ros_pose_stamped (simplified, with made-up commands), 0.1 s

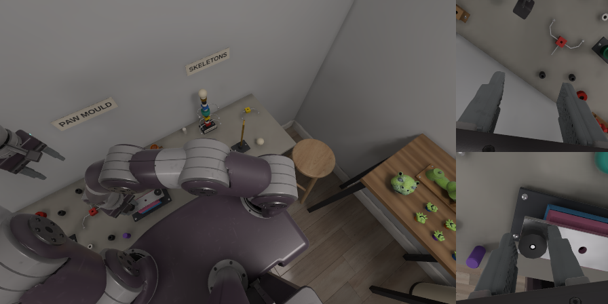R 331 216 78, 0 0 -100, 42 -91 0, 35. L 466 299 338, 1 -1 -100, -48 88 -1, 58. Base. Camera -5 -30 888, 37 -24 -90, -53 -85 0
right_pose: {position: {x: 0.3308, y: 0.2157, z: 0.0778}, orientation: {x: -0.976, y: -0.217, z: 0.001, w: 0.000}}
right_gripper: {position: 0.0349}
left_pose: {position: {x: 0.4663, y: 0.2986, z: 0.3375}, orientation: {x: -0.248, y: 0.969, z: -0.005, w: 0.002}}
left_gripper: {position: 0.0582}
base: {forward: 0.0000, left: 0.0000, turn_left: 0.000}

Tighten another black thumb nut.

right_pose: {position: {x: 0.3310, y: 0.2157, z: 0.0778}, orientation: {x: -0.976, y: -0.216, z: 0.000, w: 0.002}}
